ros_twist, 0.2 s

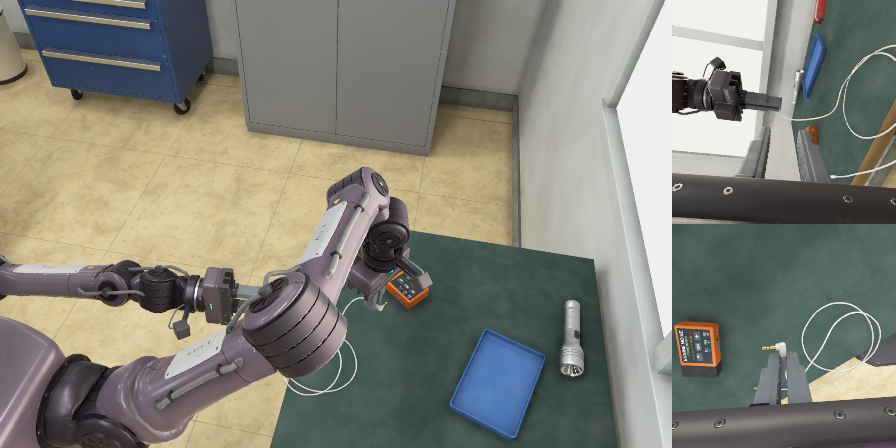R 421 -515 132, -2 4 -100, -86 50 4, 6. L 380 -334 130, 13 -99 -7, -8 6 -100, 27. Camera -195 -558 1011, 66 12 -74, 20 -98 1

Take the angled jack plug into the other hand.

right_twist: {linear: {x: 0.003, y: 0.086, z: 0.027}, angular: {x: 0.03, y: 0.11, z: -1.33}}
right_gripper: {position: 0.000}
left_twist: {linear: {x: 0.016, y: -0.093, z: 0.007}, angular: {x: 0.02, y: -0.04, z: 0.00}}
left_gripper: {position: 0.024}
